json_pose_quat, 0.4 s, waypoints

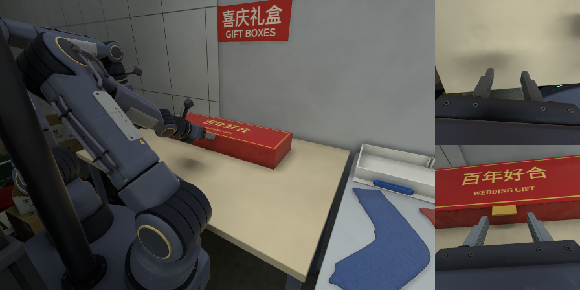R 504 -13 99, 86 -13 -49, -15 -99 0, 66. L 399 260 180, 8 -3 -100, -33 -94 0, 46. Base. Camera -175 -413 433, 80 41 -44, 44 -90 -3
{"right": {"position": [0.504, -0.013, 0.099], "rotation": [0.036, 0.860, -0.064, 0.505], "gripper": 0.066}, "left": {"position": [0.399, 0.260, 0.180], "rotation": [0.008, 0.985, -0.168, 0.044], "gripper": 0.046}, "base": [0.000, 0.000, 0.000]}

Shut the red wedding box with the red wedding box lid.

{"right": {"position": [0.476, -0.050, 0.122], "rotation": [0.023, 0.887, -0.044, 0.459]}, "left": {"position": [0.399, 0.260, 0.179], "rotation": [0.007, 0.985, -0.168, 0.043]}}
